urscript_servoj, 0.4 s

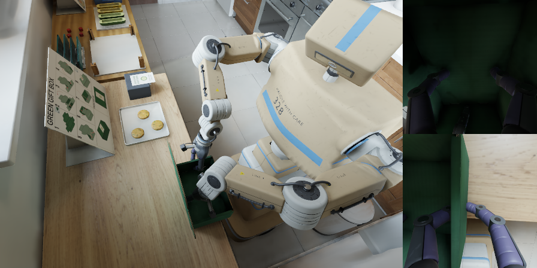R joints 106 1 -114 90 -63 -2 -85, 442 -61 775, 25 6 -97, -8 -99 -8, 3, tips 0 -21 143, 0 -1 145. L joints 100 5 -111 67 -63 20 -29, 466 77 769, -2 -19 -98, 100 -8 -1, 70, tips 0 43 146, 0 -43 146. Torso joints 382. Base. Camera 636 318 1608, -28 -50 -82, -92 40 7
servoj([1.8484, 0.0134, -1.9869, 1.5776, -1.0971, -0.0391, -1.4804]) # right
rq_move(249) # right
set_thumb([0.000, -0.021, 0.143]) # right
set_index([0.000, -0.001, 0.145]) # right
servoj([1.7463, 0.0799, -1.9409, 1.1658, -1.1039, 0.3470, -0.5007]) # left
rq_move(113) # left
set_thumb([0.000, 0.043, 0.146]) # left
set_index([0.000, -0.043, 0.146]) # left
set_torso([0.382])
set_base([0.000, 0.000, 0.0000])

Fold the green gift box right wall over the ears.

servoj([1.8489, 0.0245, -1.9845, 1.5906, -1.0876, -0.0451, -1.4816]) # right
rq_move(255) # right
set_thumb([0.000, -0.005, 0.137]) # right
set_index([0.000, -0.035, 0.119]) # right
servoj([1.8063, 0.0977, -1.9119, 1.2074, -1.1450, 0.3687, -0.4909]) # left
rq_move(89) # left
set_thumb([0.000, 0.048, 0.146]) # left
set_index([0.000, -0.050, 0.147]) # left
